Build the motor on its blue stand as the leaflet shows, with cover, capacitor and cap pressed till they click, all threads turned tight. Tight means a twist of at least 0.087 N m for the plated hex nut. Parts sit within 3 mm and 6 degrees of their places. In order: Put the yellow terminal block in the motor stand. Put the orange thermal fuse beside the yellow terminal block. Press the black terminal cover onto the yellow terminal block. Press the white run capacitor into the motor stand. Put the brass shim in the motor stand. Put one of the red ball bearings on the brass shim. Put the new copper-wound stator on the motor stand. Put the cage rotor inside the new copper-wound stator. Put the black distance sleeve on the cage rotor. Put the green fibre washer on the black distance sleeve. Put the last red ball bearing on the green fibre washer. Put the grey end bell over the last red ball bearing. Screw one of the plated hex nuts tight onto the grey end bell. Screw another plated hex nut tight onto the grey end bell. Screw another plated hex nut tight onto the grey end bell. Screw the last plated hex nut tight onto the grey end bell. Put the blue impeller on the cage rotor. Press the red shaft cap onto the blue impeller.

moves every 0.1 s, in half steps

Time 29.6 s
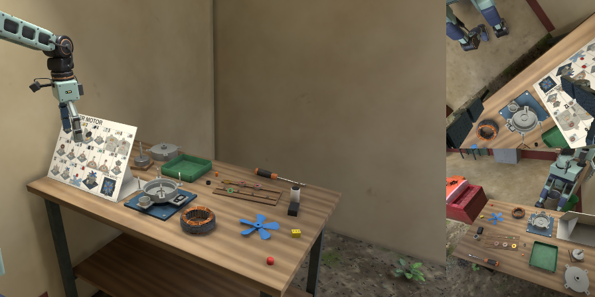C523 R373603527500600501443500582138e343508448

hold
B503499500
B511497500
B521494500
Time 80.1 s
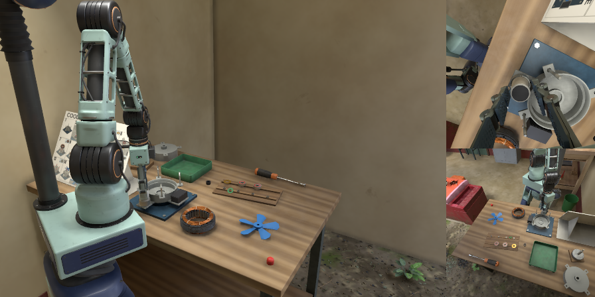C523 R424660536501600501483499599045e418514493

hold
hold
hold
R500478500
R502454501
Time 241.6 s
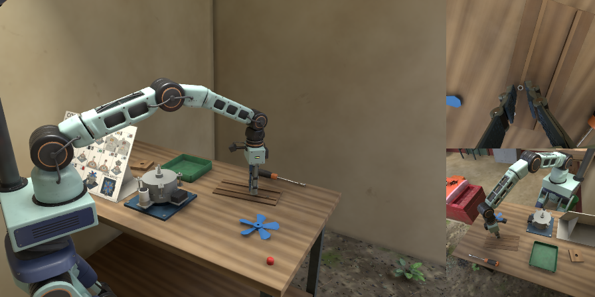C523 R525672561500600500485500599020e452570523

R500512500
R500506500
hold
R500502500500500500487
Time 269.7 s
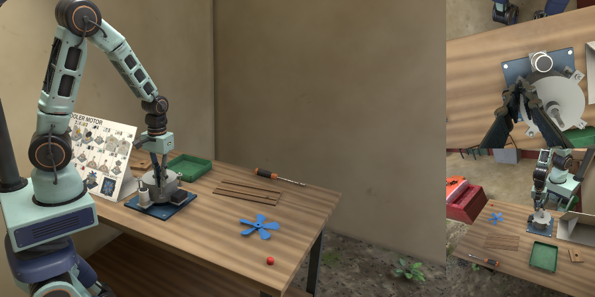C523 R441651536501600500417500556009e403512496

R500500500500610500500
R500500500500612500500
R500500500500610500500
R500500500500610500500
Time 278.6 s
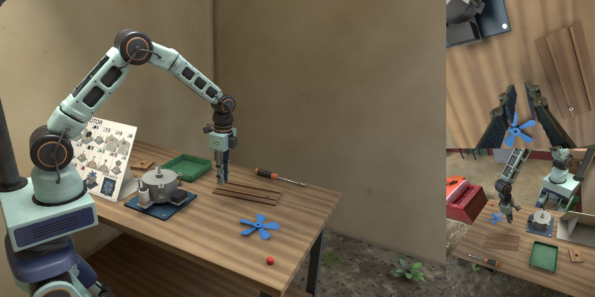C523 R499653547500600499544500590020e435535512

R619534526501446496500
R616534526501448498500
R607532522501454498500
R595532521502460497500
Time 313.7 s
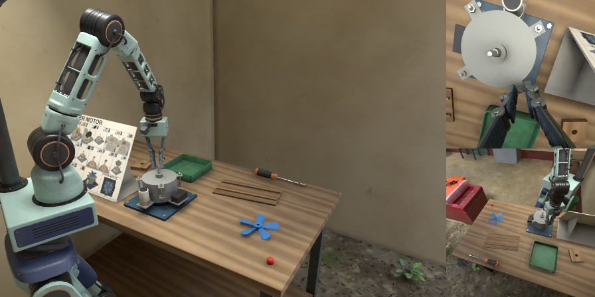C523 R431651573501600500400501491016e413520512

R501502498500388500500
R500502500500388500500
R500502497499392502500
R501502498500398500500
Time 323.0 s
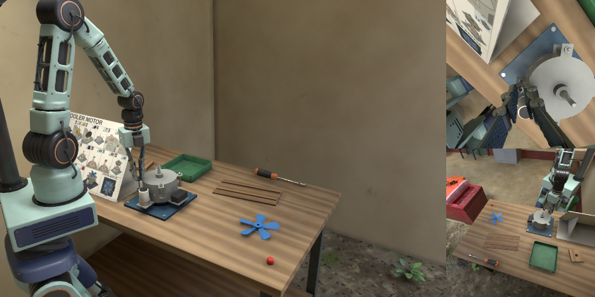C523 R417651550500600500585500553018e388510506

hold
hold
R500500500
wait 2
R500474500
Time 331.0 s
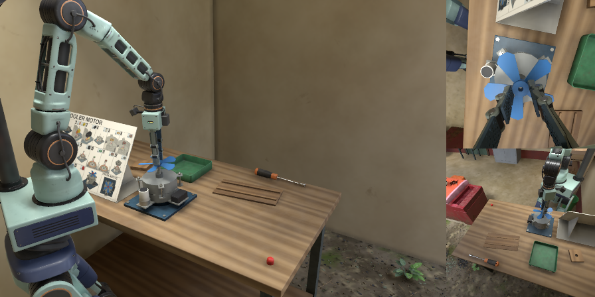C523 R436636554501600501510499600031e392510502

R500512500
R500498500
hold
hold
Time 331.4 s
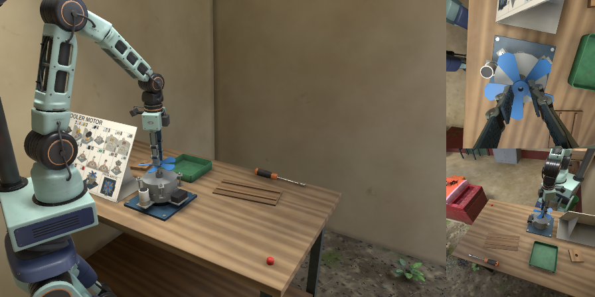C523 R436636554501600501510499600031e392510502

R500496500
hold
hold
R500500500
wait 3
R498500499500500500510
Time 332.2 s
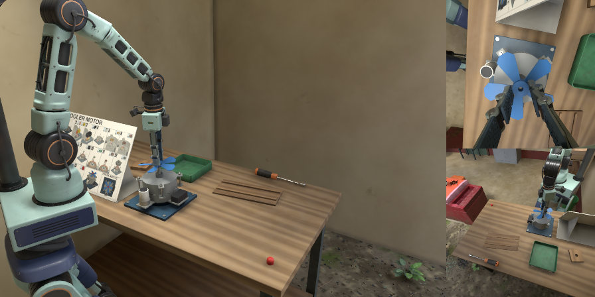C523 R436636554501600501510499600031e392510502

R498500499500500500508
R500500500
hold
hold
R500494500
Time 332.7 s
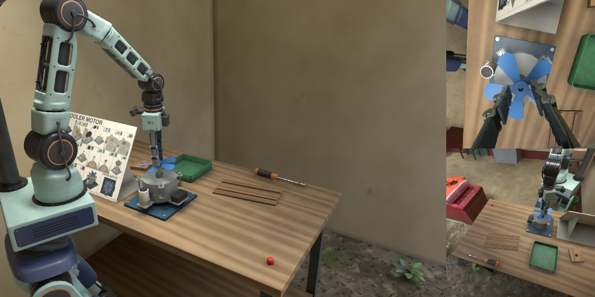C523 R436636554501600501510499600039e392510502

R500490500
R502492501
R503494500499500502500
hold
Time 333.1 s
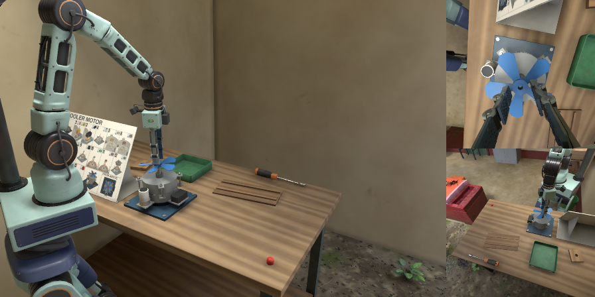C523 R436634554501600501510499600039e392509501

hold
R498500499500500500478
hold
hold
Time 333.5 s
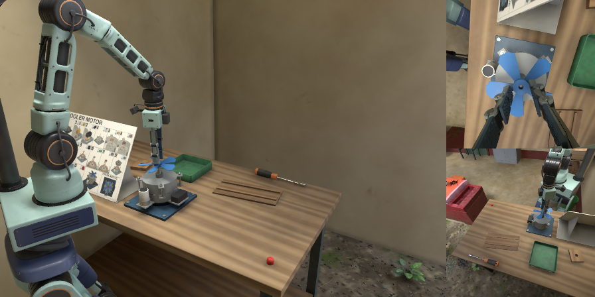C523 R436634554500600501510499600029e392509501

hold
hold
hold
R500506500
R500512500
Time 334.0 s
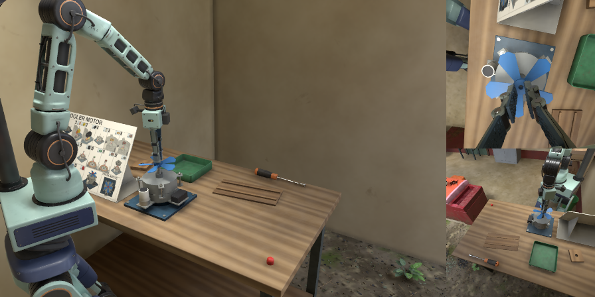C523 R436635554500600501510499600017e392510501

R500516500
R500514500
R500520500
R500524500
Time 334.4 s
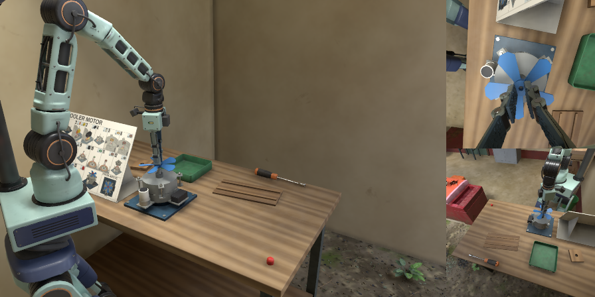C523 R436637554501600501510499600017e393510502

R500526500
R500524500
R500524500
R500524500
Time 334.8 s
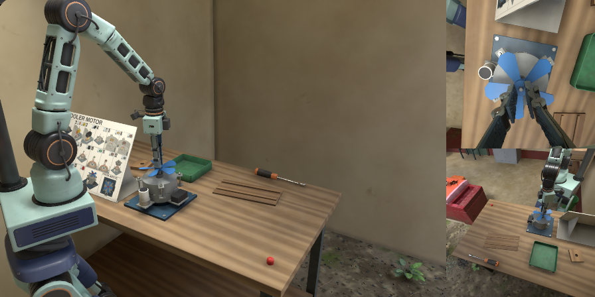C523 R436640554500600501510499600017e394511504

R500524500
R500528500
hold
hold
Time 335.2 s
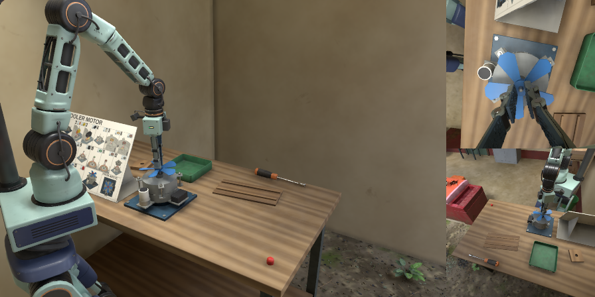C523 R436640554501600501510499600017e395511505

R500514500
R500500500500500500523
R500496500
hold
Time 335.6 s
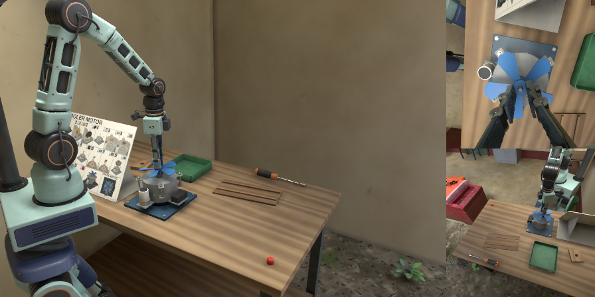C523 R436640554500600501510499600027e394511504

hold
hold
hold
hold
hold
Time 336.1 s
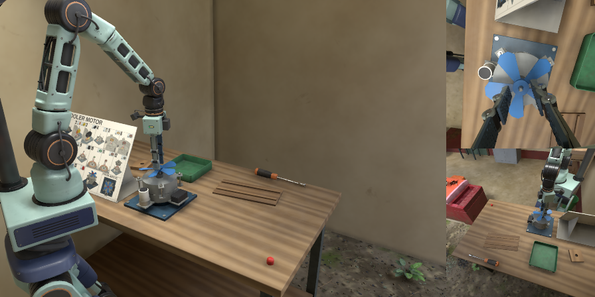C523 R436640554501600501510499600040e394511504

R506480495
R517462483500500500497
R548472456
R576494431
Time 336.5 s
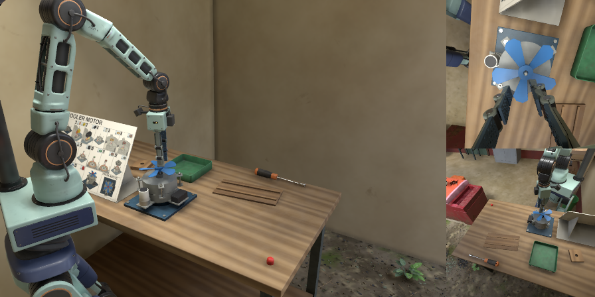C523 R443635547501600501510499600037e393509500

R592510418
R591518417
R591524417498500499500
R592526415
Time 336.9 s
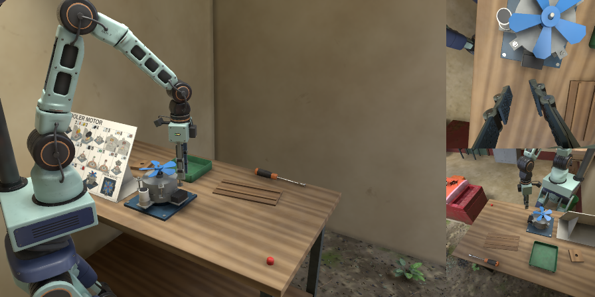C523 R464639528500600501510499600037e402511499

R591528417
R591530417498500499500
R591530417
R589530419
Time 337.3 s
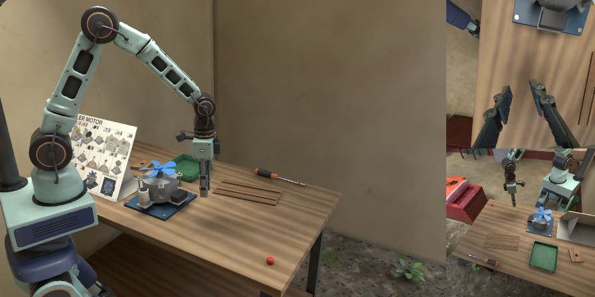C523 R481644512500600500509500600037e416517498

R591532417
R591534417
R589536419
R589536419
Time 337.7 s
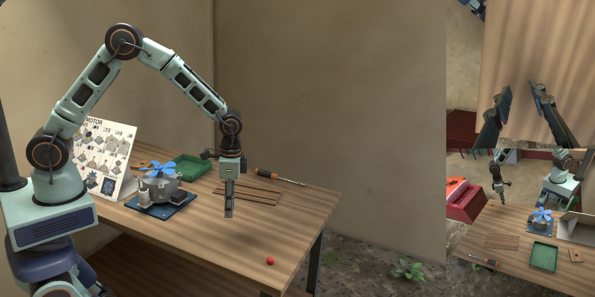C523 R501652494500600500509500600037e433527494

R589538419
R588538420
R588540420
R584540427
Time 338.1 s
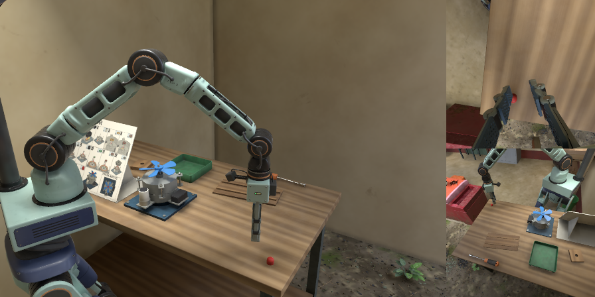C523 R523661474500600500509500600037e448542485

R565538443
R544530462
R522516483
hold
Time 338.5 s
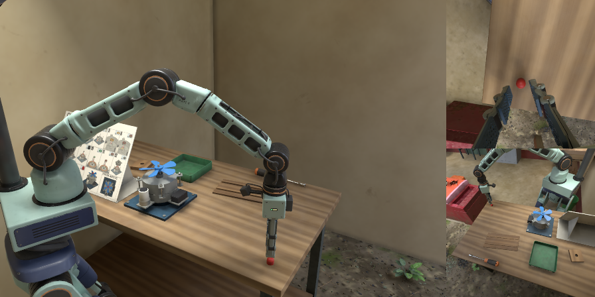C523 R531667466500600500509500600037e456553480

hold
hold
R503516500
R506532499
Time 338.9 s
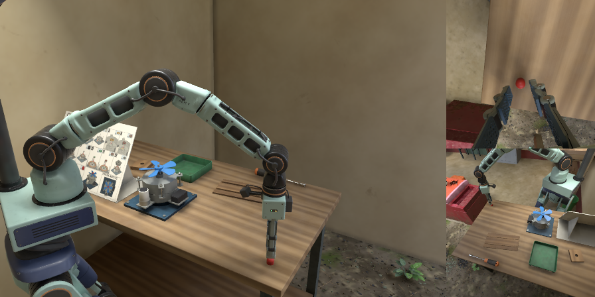C523 R531669466501600500509500600037e456554480

R503538500
R500536500
R500526500
R500518500
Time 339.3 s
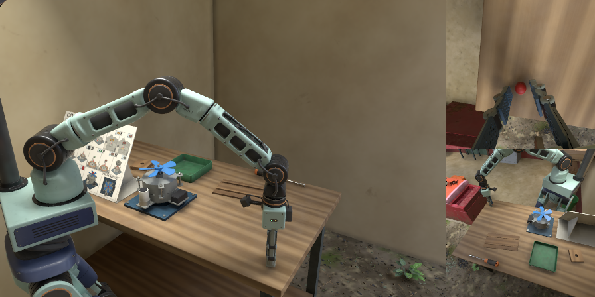C523 R531675466501600500509500600037e458558480

R502508501
R500506500
hold
hold
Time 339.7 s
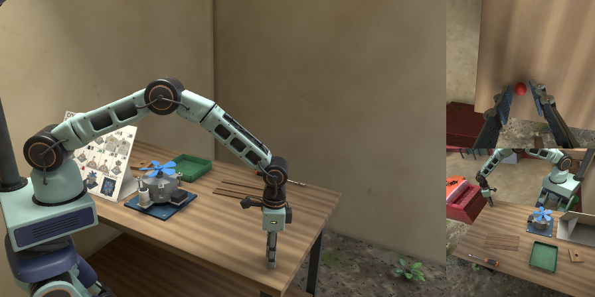C523 R531677466501600500509500600037e458559480

R500500500500500500473
hold
hold
hold
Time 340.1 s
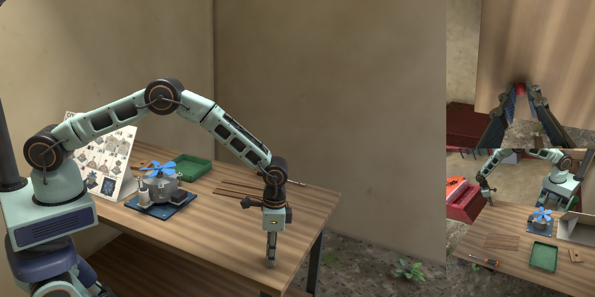C523 R531677466501600500509500600021e458559480

hold
hold
hold
hold
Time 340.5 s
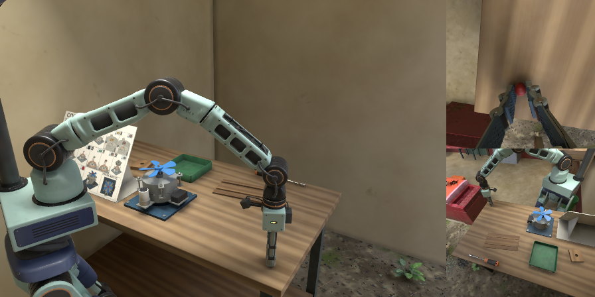C523 R531677466501600500509500600021e458559480

R498476503
R491454509
R469436530
R444434551
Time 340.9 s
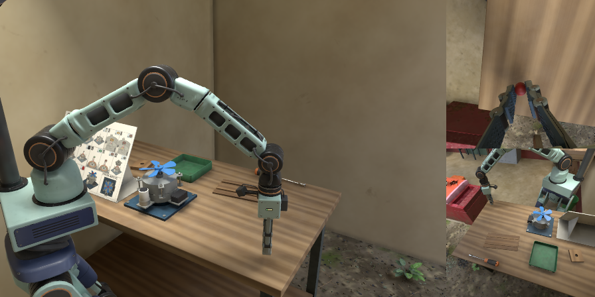C523 R527666471501600500510500600021e454551482

R427438566
R419446573
R419454573
R417458576
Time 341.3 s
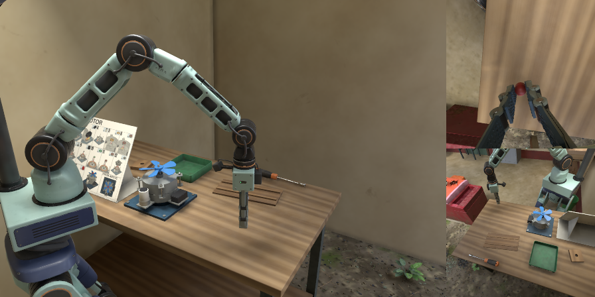C523 R509655487502600500510500600021e440533490

R414462576
R417464576
R416466578
R416468578
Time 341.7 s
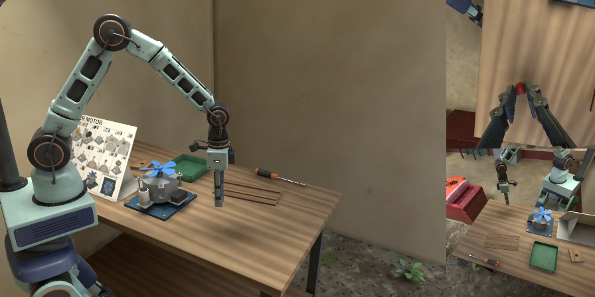C523 R493648501502600500510500600021e425522496

R413470581
R415470579
R415472579
R416474578
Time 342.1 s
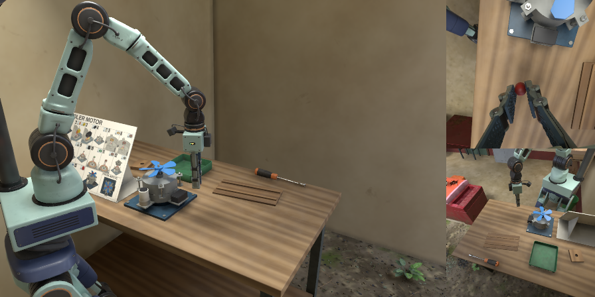C523 R474641519502600500510500600021e410514499

R413474578
R413476578
R413478581
R416480580
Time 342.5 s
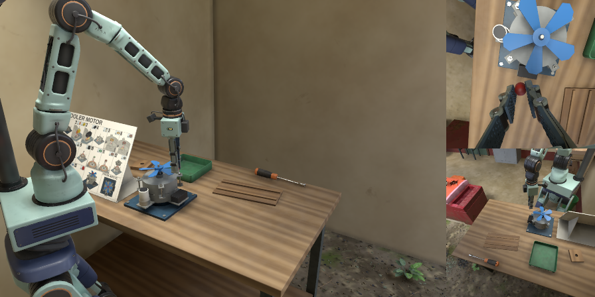C523 R452635539501600500510500600021e397510500

R417482576
R419486573
R441500556
R463510535
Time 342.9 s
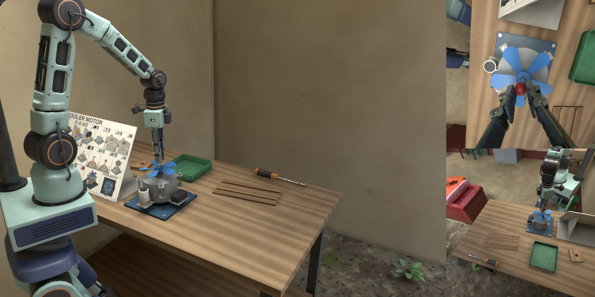C523 R437634553501600500509500600021e391509501

R484510516
hold
hold
hold
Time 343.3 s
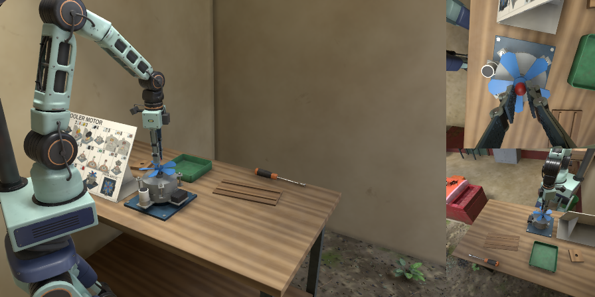C523 R436635554500600500510499600021e392510502

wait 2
R500504500
R501510498
R501512498
R500510500
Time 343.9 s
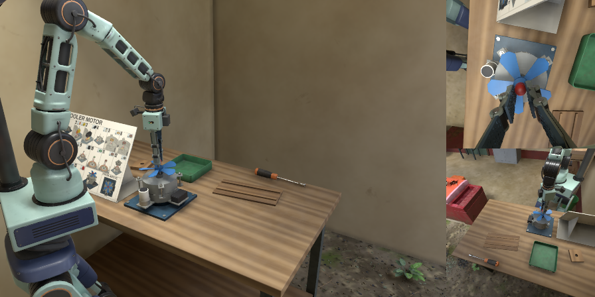C523 R436636554500600500510500600021e392510502

R500510500
R500512500
R500512500
R500510500
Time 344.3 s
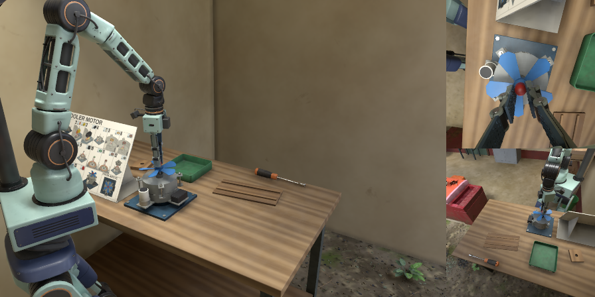C523 R436639554500600500510500600021e393510504

R500506500
R500500500
hold
hold
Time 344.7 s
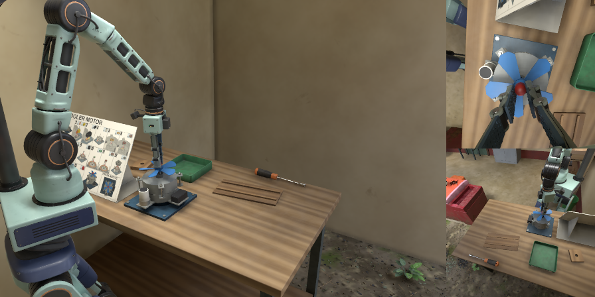C523 R436639554500600500510500600021e394511504

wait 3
R500506500
R500512500
R500518500
R500524500
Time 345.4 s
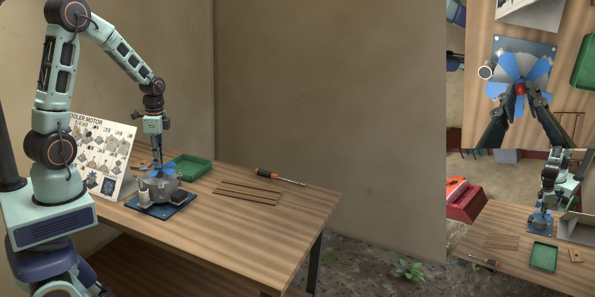C523 R436639554501600501510499600021e394511504

hold
R498524499
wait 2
R498512499
R498502499499500502511
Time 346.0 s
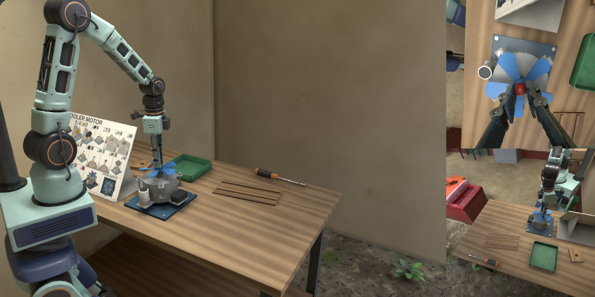C523 R436639554501600501510499600020e394511504

R498500499
hold
hold
hold
hold
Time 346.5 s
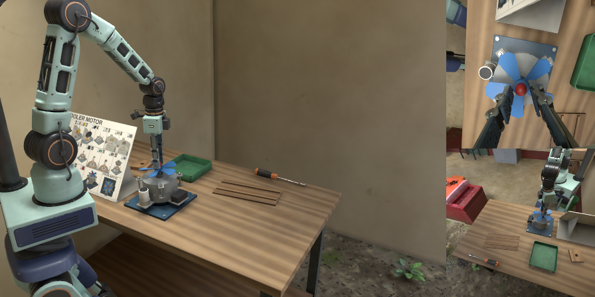C523 R436640554500600501510499600032e394511504

R502482501
R502466501
R500474500
hold
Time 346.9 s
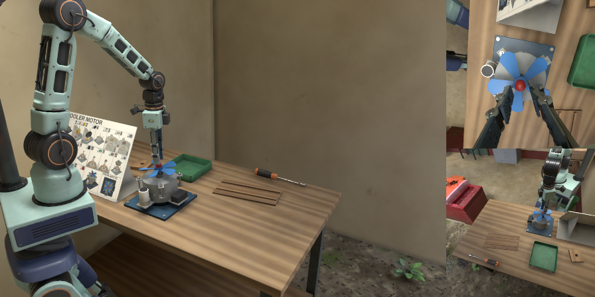C523 R436635554501600501510499600032e392510502

Re490500507
R497486493500500500538
R488450482
R480428466
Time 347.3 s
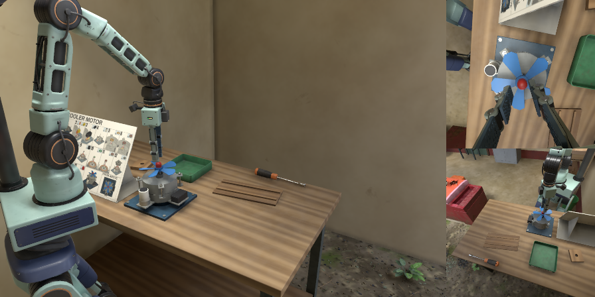C523 R435630552500600501510499600037e388508498

R470428452
R470446449
R476468458
R484486474
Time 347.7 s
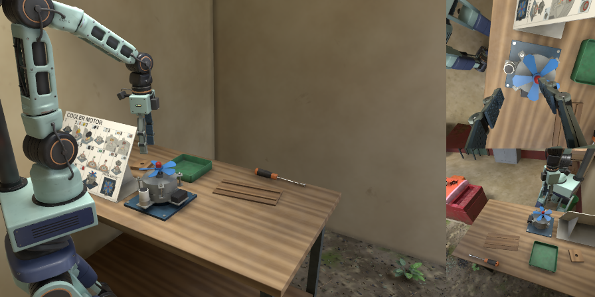C523 R429618543501600501510499600070e378506483

R494496488
hold
hold
hold
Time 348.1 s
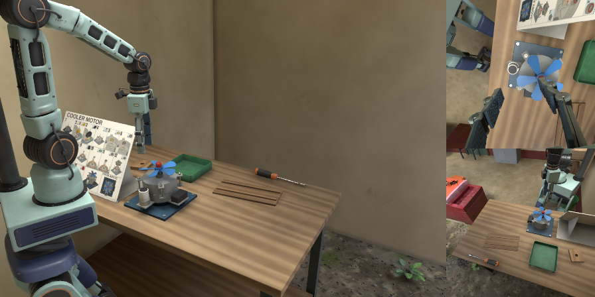C523 R428617541500600501510499600070e377506482

hold
hold
hold
hold
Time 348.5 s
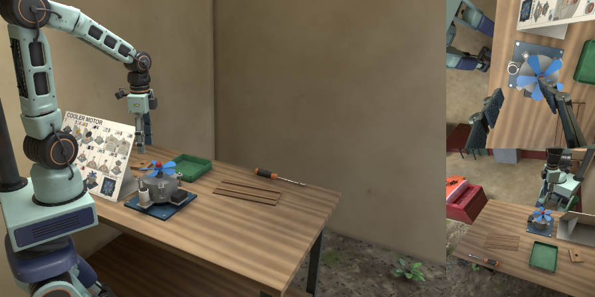C523 R428617541500600501510499600070e377506482

hold
hold
hold
